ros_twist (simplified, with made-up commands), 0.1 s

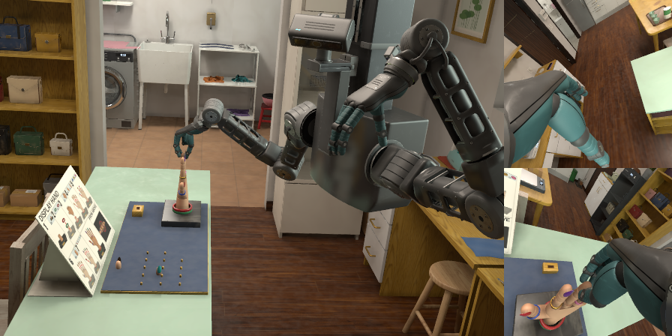R 302 -652 280, 4 -3 -100, 55 -84 5, 11, tips 15 33 124, 24 58 125, 6 59 126, -10 42 59. L 338 408 672, 0 0 -100, -100 0 0, 96, tips 15 12 123, 21 -106 124, 4 -106 125, -13 -107 122. Base. Camera 980 1189 980, -44 -83 -35, -89 45 7

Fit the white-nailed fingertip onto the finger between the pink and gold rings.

right_twist: {linear: {x: 0.000, y: 0.000, z: 0.000}, angular: {x: 0.00, y: 0.00, z: 0.00}}
right_gripper: {position: 0.014}
right_thumb: {thumb_x: 0.000, thumb_y: -0.023, thumb_z: 0.002}
right_index: {index_x: 0.000, index_y: 0.020, index_z: 0.000}
right_middle: {middle_x: 0.000, middle_y: 0.020, middle_z: 0.000}
right_ring: {ring_x: 0.000, ring_y: 0.000, ring_z: 0.000}
left_twist: {linear: {x: 0.000, y: 0.000, z: 0.000}, angular: {x: 0.00, y: 0.00, z: 0.00}}
left_gripper: {position: 0.096}
left_thumb: {thumb_x: 0.000, thumb_y: 0.000, thumb_z: 0.000}
left_index: {index_x: 0.000, index_y: 0.000, index_z: 0.000}
left_middle: {middle_x: 0.000, middle_y: 0.000, middle_z: 0.000}
left_ring: {ring_x: 0.000, ring_y: 0.000, ring_z: 0.000}
cmd_vel: {linear: {x: 0.000, y: 0.000}, angular: {z: 0.00}}
